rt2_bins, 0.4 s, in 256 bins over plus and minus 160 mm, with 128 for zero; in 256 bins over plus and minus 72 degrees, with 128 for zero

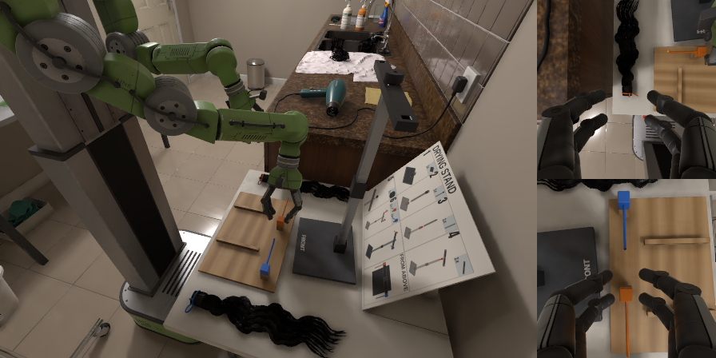R 470 4 88, -1 -40 -91, -100 0 1, 32, tips 18 -24 146, 18 24 147, -18 24 147, -18 -24 147. L 329 215 220, 35 9 -93, -1 -99 -10, 52, tips 19 34 147, 18 -34 146, -18 -34 146, -18 34 146. Base. Camera 574 -478 650, -21 73 -65, 96 28 0

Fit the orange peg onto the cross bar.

0 129 127 105 128 128 128 189 128 128 128 128 128 128 128 128 128 128 128 128 128 128 128 128 128 128 150 128 128 128 128 128 128 128 128 128 128 128 128 128 128 128
